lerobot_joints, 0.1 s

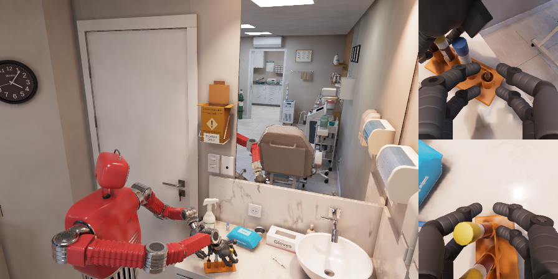R joints 85 -18 -101 55 -112 46 -29, 567 301 57, 39 45 -80, 44 -86 -27, 13, tips 18 -15 145, 18 14 145, -18 19 146, -18 -19 146. L joints -8 43 5 138 -130 67 -91, 434 252 79, 64 -40 -66, -54 -84 0, 19, tips 18 17 146, 18 -18 147, -18 -18 147, -18 19 147. Torso joints 443. Camera 914 -881 1099, -37 88 -29, 92 38 1
{"right_j1.pos": 84.8, "right_j2.pos": -18.1, "right_j3.pos": -101.1, "right_j4.pos": 54.9, "right_j5.pos": -111.6, "right_j6.pos": 46.2, "right_j7.pos": -29.0, "right_grip.pos": 10, "right_thumb_x.pos": 18.4, "right_thumb_y.pos": -14.8, "right_thumb_z.pos": 145.4, "right_index_x.pos": 18.4, "right_index_y.pos": 14.0, "right_index_z.pos": 145.0, "right_middle_x.pos": -18.4, "right_middle_y.pos": 18.6, "right_middle_z.pos": 146.1, "right_ring_x.pos": -18.4, "right_ring_y.pos": -19.0, "right_ring_z.pos": 146.4, "left_j1.pos": -8.2, "left_j2.pos": 42.9, "left_j3.pos": 4.7, "left_j4.pos": 138.4, "left_j5.pos": -129.9, "left_j6.pos": 67.5, "left_j7.pos": -90.9, "left_grip.pos": 15, "left_thumb_x.pos": 18.3, "left_thumb_y.pos": 17.4, "left_thumb_z.pos": 146.4, "left_index_x.pos": 18.4, "left_index_y.pos": -18.0, "left_index_z.pos": 146.8, "left_middle_x.pos": -18.4, "left_middle_y.pos": -18.3, "left_middle_z.pos": 146.8, "left_ring_x.pos": -18.4, "left_ring_y.pos": 18.5, "left_ring_z.pos": 146.8, "t1.pos": 442.9}

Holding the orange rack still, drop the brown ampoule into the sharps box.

{"right_j1.pos": 84.7, "right_j2.pos": -18.0, "right_j3.pos": -101.1, "right_j4.pos": 54.8, "right_j5.pos": -111.7, "right_j6.pos": 46.1, "right_j7.pos": -29.0, "right_grip.pos": 0, "right_thumb_x.pos": 18.4, "right_thumb_y.pos": -4.5, "right_thumb_z.pos": 140.8, "right_index_x.pos": 18.4, "right_index_y.pos": -0.1, "right_index_z.pos": 138.8, "right_middle_x.pos": -18.4, "right_middle_y.pos": -0.5, "right_middle_z.pos": 138.5, "right_ring_x.pos": -18.4, "right_ring_y.pos": 0.6, "right_ring_z.pos": 138.3, "left_j1.pos": -9.7, "left_j2.pos": 42.1, "left_j3.pos": 3.8, "left_j4.pos": 137.1, "left_j5.pos": -131.3, "left_j6.pos": 65.2, "left_j7.pos": -92.5, "left_grip.pos": 15, "left_thumb_x.pos": 18.3, "left_thumb_y.pos": 18.1, "left_thumb_z.pos": 146.4, "left_index_x.pos": 18.4, "left_index_y.pos": -17.8, "left_index_z.pos": 146.9, "left_middle_x.pos": -18.4, "left_middle_y.pos": -18.0, "left_middle_z.pos": 146.8, "left_ring_x.pos": -18.4, "left_ring_y.pos": 18.0, "left_ring_z.pos": 146.9, "t1.pos": 442.8}
